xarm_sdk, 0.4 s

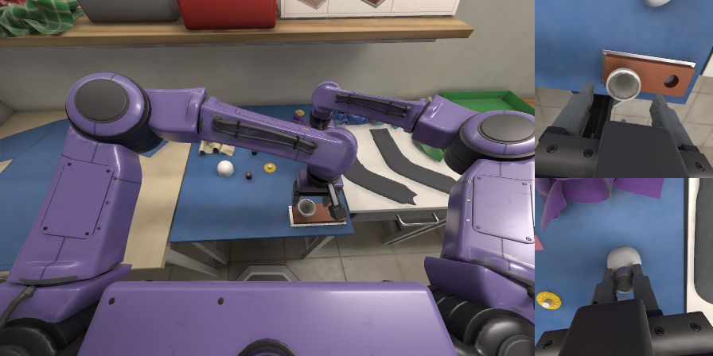R 582 -167 56, 1 0 -100, 0 -100 0, 24. L 334 -118 112, 0 0 -100, 0 -100 0, 75. Base. Head 0 57. Camera 120 0 565, 54 0 -84, 0 -100 0
right.set_servo_cartesian([582.2, -166.6, 56.1, 179.9, -0.3, -0.1])
right.set_gripper_position(220)
left.set_servo_cartesian([333.8, -118.4, 112.3, 179.9, 0.2, 0.0])
left.set_gripper_position(682)
base.move(0.0, 0.0, 0.0)
head.move(0.0, 57.4)

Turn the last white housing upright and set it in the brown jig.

right.set_servo_cartesian([580.5, -164.6, 78.4, 182.3, 0.2, -0.1])
right.set_gripper_position(175)
left.set_servo_cartesian([337.7, -100.7, 120.2, 174.0, 0.2, -0.1])
left.set_gripper_position(727)
head.move(0.1, 57.4)
